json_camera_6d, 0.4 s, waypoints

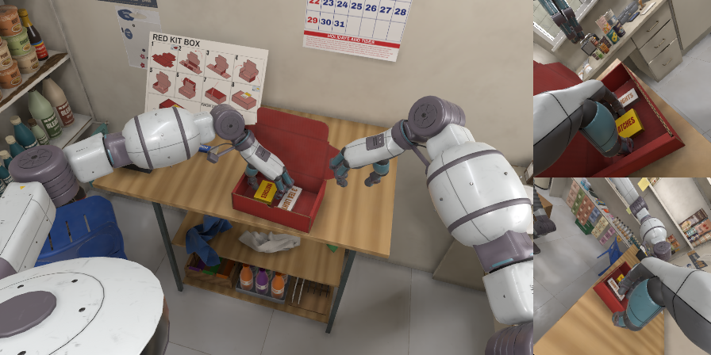R 220 5 969, 1 51 86, -99 -10 7, 40, tips 21 27 154, 30 88 155, 6 88 155. L 3 34 1169, 3 59 80, -93 -27 24, 52, tips 22 -20 153, 30 -92 155, 6 -92 154. Base. Camera 1720, 2 -69 -72
{"right": {"position": [0.220, 0.005, 0.969], "rotation": [-0.119, 0.855, -0.505, -0.993, -0.096, 0.072], "gripper": 0.040, "thumb": [0.021, 0.027, 0.154], "index": [0.030, 0.088, 0.155], "middle": [0.006, 0.088, 0.155]}, "left": {"position": [0.003, 0.034, 1.169], "rotation": [-0.363, 0.757, -0.543, -0.931, -0.274, 0.241], "gripper": 0.052, "thumb": [0.022, -0.020, 0.153], "index": [0.030, -0.092, 0.155], "middle": [0.006, -0.092, 0.154]}, "base": [0.000, 0.000, 0.000]}

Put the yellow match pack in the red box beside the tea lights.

{"right": {"position": [0.220, 0.005, 0.968], "rotation": [-0.119, 0.855, -0.504, -0.993, -0.096, 0.072], "gripper": 0.040, "thumb": [0.021, 0.027, 0.153], "index": [0.030, 0.088, 0.155], "middle": [0.006, 0.088, 0.155]}, "left": {"position": [-0.021, -0.021, 1.113], "rotation": [-0.287, 0.769, -0.571, -0.958, -0.216, 0.189], "gripper": 0.061, "thumb": [0.022, -0.015, 0.153], "index": [0.030, -0.097, 0.155], "middle": [0.006, -0.097, 0.154]}, "base": [0.000, 0.000, 0.000]}
